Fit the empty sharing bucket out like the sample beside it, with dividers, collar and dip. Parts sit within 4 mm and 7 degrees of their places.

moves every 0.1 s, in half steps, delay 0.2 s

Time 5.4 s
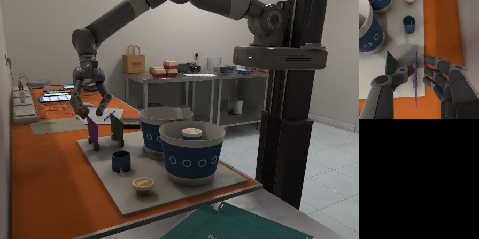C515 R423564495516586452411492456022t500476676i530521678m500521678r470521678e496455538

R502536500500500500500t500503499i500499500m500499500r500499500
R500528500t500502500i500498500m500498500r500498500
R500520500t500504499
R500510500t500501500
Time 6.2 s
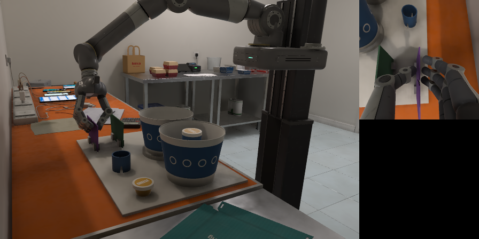C515 R423574495516586452411492456011t500482675i530516678m500516678r470516678e495461538

Ri500495500m500495500r500495500
Rt500504500i500495500m500495500r500495500
Rt500505500i500495500m500495500r500495500
Rt500505500i500495500m500495500r500495500
Rt500502499i500499499m500499499r500499499
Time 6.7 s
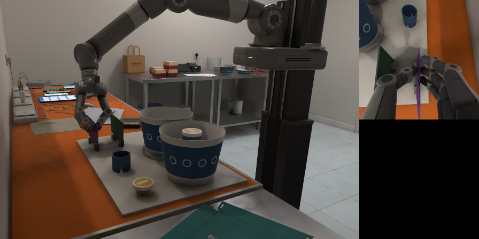C515 R423574495516586452411492456002t500486676i530511678m500511678r470511678e495461538

Rt500507496i500497498m500497498r500497498
Rt500512494i500494497m500494497r500494497
Rt500513494i500493497m500493497r500493497
hold
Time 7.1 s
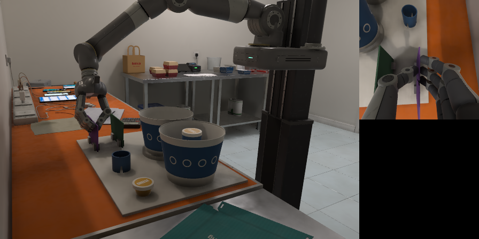C515 R423574495516586452411492455000t500487675i530510678m500510678r470510678e495461538

hold
R500486502
R500468502
R500448500e509466491
R502434500
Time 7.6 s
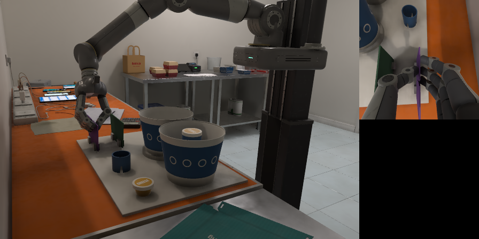C515 R423572495516586452411492456000t500488675i530509678m500509678r470509678e495459539

R500416498
R502402500
R512396500
R525400497
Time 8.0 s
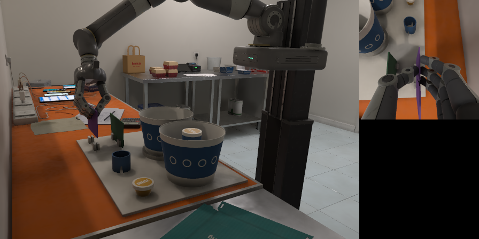C515 R423556495516586452411492456000t500488675i530509678m500509678r470509678e499446538

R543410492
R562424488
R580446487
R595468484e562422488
